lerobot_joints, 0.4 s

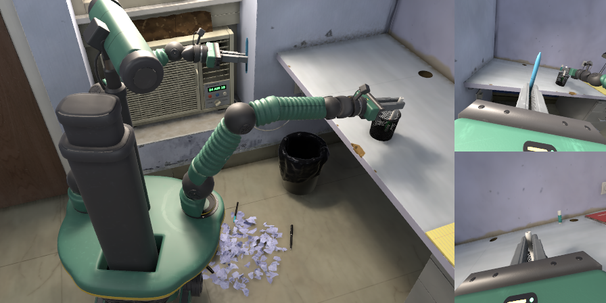R joints 96 21 31 88 33 -10 -42, 283 -860 816, 33 -93 -14, -94 -33 0, 13. L joints 4 61 101 68 -47 31 -17, 498 -334 850, 17 -97 -18, -99 -17 0, 8. Torso joints 122. Camera -863 -374 1628, 73 6 -68, 7 -100 -1
{"right_j1.pos": 95.8, "right_j2.pos": 20.6, "right_j3.pos": 31.1, "right_j4.pos": 87.8, "right_j5.pos": 32.8, "right_j6.pos": -10.2, "right_j7.pos": -42.2, "right_grip.pos": 12, "left_j1.pos": 4.1, "left_j2.pos": 60.6, "left_j3.pos": 100.7, "left_j4.pos": 67.9, "left_j5.pos": -47.3, "left_j6.pos": 30.9, "left_j7.pos": -17.1, "left_grip.pos": 8, "t1.pos": 122.4}

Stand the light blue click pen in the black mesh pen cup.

{"right_j1.pos": 99.5, "right_j2.pos": 22.4, "right_j3.pos": 35.9, "right_j4.pos": 90.6, "right_j5.pos": 27.5, "right_j6.pos": -13.9, "right_j7.pos": -38.9, "right_grip.pos": 0, "left_j1.pos": 4.1, "left_j2.pos": 60.6, "left_j3.pos": 100.7, "left_j4.pos": 67.9, "left_j5.pos": -47.3, "left_j6.pos": 30.8, "left_j7.pos": -17.1, "left_grip.pos": 0, "t1.pos": 122.4}
